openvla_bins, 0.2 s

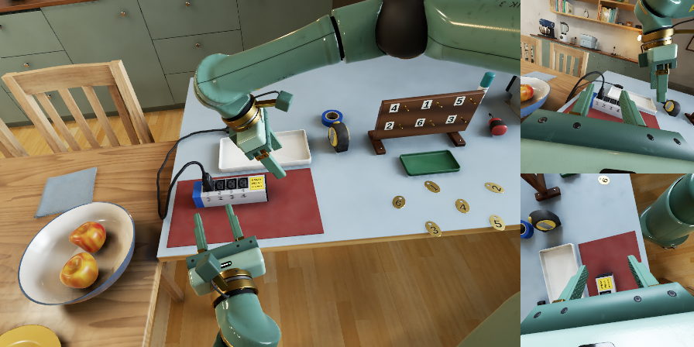R 35 -32 642, 50 56 66, 5 75 -66, 72. L -81 77 541, -30 -69 65, 95 -28 14, 46. Camera 615, -10 -66 -75

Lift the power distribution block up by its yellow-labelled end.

129 136 137 128 128 128 167 128 128 128 128 128 128 106
